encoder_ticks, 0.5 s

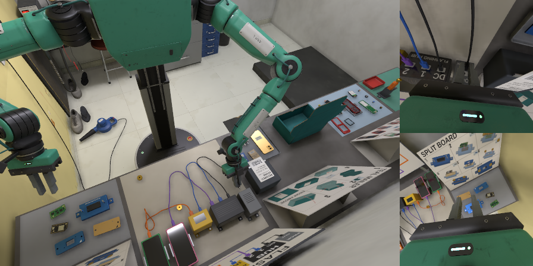R joints 81 81 -88 125 59 -69 62, 534 -425 1205, 48 -10 -87, -22 -98 0, 23. L joints 66 35 -115 90 28 -50 98, 609 219 876, 49 5 -87, -11 99 -1, 10. Torso joints 875. Base. Camera 892 -94 1816, -53 22 -82, 35 94 2
2969,2975,1044,3469,2717,1261,2757,23,2799,2452,735,3066,2362,1482,3164,10,875,0,0,2048

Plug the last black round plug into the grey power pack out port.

2969,2975,1044,3469,2717,1261,2757,23,2800,2450,736,3061,2366,1485,3159,0,875,0,0,2048
